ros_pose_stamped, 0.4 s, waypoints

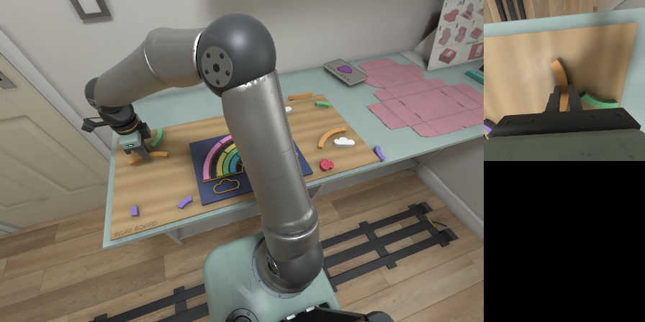R 454 314 832, 0 0 -100, 100 1 0, 16. Base. Head -17 55. Camera 1 129 1333, 55 -17 -82, -30 -96 0
pose: {position: {x: 0.4541, y: 0.3142, z: 0.8324}, orientation: {x: 0.704, y: 0.710, z: 0.000, w: 0.001}}
gripper: {position: 0.0156}
base: {forward: 0.0000, left: 0.0000, turn_left: 0.000}
head: {pan: -0.300, tilt: 0.963}

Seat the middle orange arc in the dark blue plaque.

pose: {position: {x: 0.4523, y: 0.2954, z: 0.8666}, orientation: {x: 0.700, y: 0.714, z: 0.003, w: 0.002}}
gripper: {position: 0.0000}
base: {forward: -0.0002, left: 0.0001, turn_left: 0.000}
head: {pan: -0.302, tilt: 0.963}
